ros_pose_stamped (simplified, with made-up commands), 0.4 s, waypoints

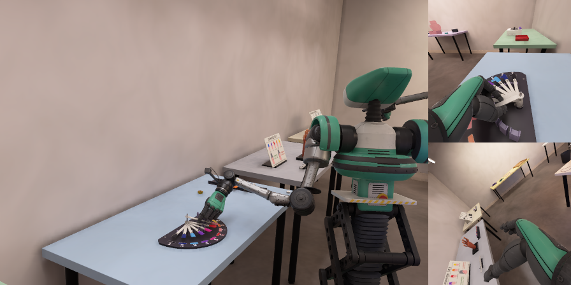R 478 -175 474, 85 40 -34, 38 -92 -12, 96, tips 15 -12 123, 21 106 124, 4 106 125, -13 107 122, -28 104 102. L -53 716 52, -6 55 -83, 100 -2 -9, 2, tips 16 -35 125, 16 -59 126, 7 -44 70, -10 -41 61, -21 -40 56. Base. Camera -1498 676 677, 98 0 -20, 0 -100 4
right_pose: {position: {x: 0.4778, y: -0.1748, z: 0.4738}, orientation: {x: -0.809, y: -0.125, z: -0.551, w: 0.160}}
right_gripper: {position: 0.0960}
right_thumb: {thumb_x: 0.0150, thumb_y: -0.0120, thumb_z: 0.1231}
right_index: {index_x: 0.0211, index_y: 0.1056, index_z: 0.1242}
right_middle: {middle_x: 0.0040, middle_y: 0.1063, middle_z: 0.1253}
right_ring: {ring_x: -0.0125, ring_y: 0.1067, ring_z: 0.1216}
right_little: {little_x: -0.0281, little_y: 0.1044, little_z: 0.1022}
left_pose: {position: {x: -0.0533, y: 0.7158, z: 0.0516}, orientation: {x: -0.694, y: -0.659, z: -0.175, w: 0.232}}
left_gripper: {position: 0.0016}
left_thumb: {thumb_x: 0.0163, thumb_y: -0.0350, thumb_z: 0.1248}
left_index: {index_x: 0.0159, index_y: -0.0590, index_z: 0.1260}
left_middle: {middle_x: 0.0067, middle_y: -0.0442, middle_z: 0.0695}
left_ring: {ring_x: -0.0100, ring_y: -0.0411, ring_z: 0.0615}
left_little: {little_x: -0.0214, little_y: -0.0402, little_z: 0.0557}
base: {forward: 0.0000, left: 0.0000, turn_left: 0.000}

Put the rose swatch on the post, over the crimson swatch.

right_pose: {position: {x: 0.4778, y: -0.1749, z: 0.4737}, orientation: {x: -0.809, y: -0.125, z: -0.552, w: 0.160}}
left_pose: {position: {x: -0.0533, y: 0.7154, z: 0.0517}, orientation: {x: -0.694, y: -0.659, z: -0.175, w: 0.232}}
left_gripper: {position: 0.0077}
left_thumb: {thumb_x: 0.0159, thumb_y: -0.0302, thumb_z: 0.1248}
left_index: {index_x: 0.0159, index_y: -0.0625, index_z: 0.1259}
left_middle: {middle_x: 0.0067, middle_y: -0.0441, middle_z: 0.0701}
left_ring: {ring_x: -0.0102, ring_y: -0.0414, ring_z: 0.0622}
left_little: {little_x: -0.0210, little_y: -0.0403, little_z: 0.0556}
